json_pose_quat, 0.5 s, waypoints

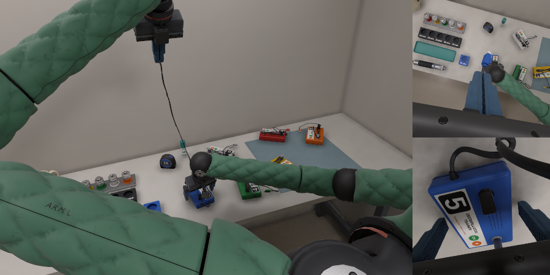R 798 269 23, 34 6 -94, -17 98 0, 102. L 692 345 627, 45 8 -89, 5 -100 -6, 1. Camera -66 406 845, 82 -18 -54, -26 -96 -8
{"right": {"position": [0.798, 0.269, 0.023], "rotation": [0.173, -0.086, 0.981, 0.014], "gripper": 0.102}, "left": {"position": [0.692, 0.345, 0.627], "rotation": [0.037, -0.971, -0.019, -0.233], "gripper": 0.001}}

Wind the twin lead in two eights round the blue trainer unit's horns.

{"right": {"position": [0.799, 0.267, 0.023]}, "left": {"position": [0.693, 0.343, 0.627], "gripper": 0.000}}
